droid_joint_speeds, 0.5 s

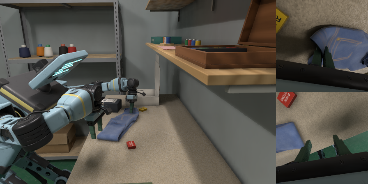R joints 141 37 -85 110 -73 93 -95, 474 -127 113, 1 10 -100, -19 -98 -10, 60. L joints 117 56 -69 79 97 -99 12, 579 380 28, -5 -25 -97, -19 -95 25, 7. Torso joints 255. Base. Camera 756 -986 561, -9 96 -27, 100 9 -1

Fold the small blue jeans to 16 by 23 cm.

[0.00, 0.00, 0.00, 0.00, 0.00, 0.00, 0.00, 0.45, 0.21, -0.05, 0.03, -0.01, 0.15, -0.18, 0.14, 0.96, 0.000, 0.000, 0.000, 0.000]
